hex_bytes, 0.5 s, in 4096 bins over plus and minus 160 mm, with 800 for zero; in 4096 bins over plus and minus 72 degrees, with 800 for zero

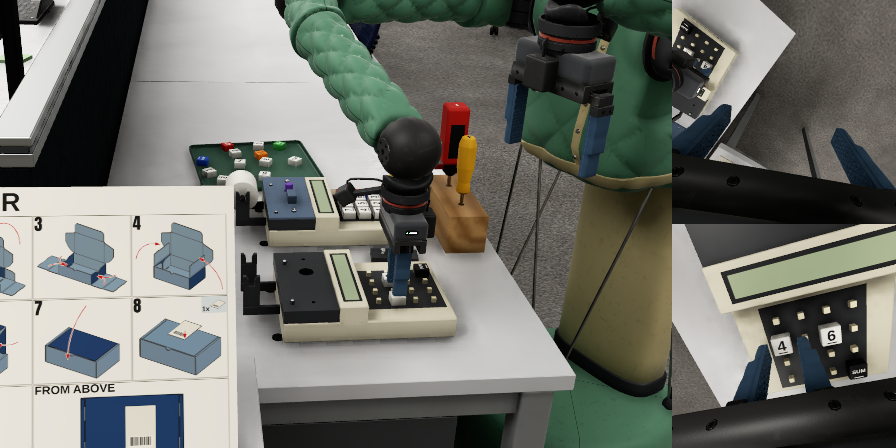R 123 639 1163, 0 100 0, -14 0 99, 30. L 268 357 986, 0 100 0, 55 0 -84, 110. Base. Camera 711, 2 43 90, 100 -5 0

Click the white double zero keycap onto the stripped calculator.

9A1C9867C8018047C8BA68037F77FA800800800000800800800
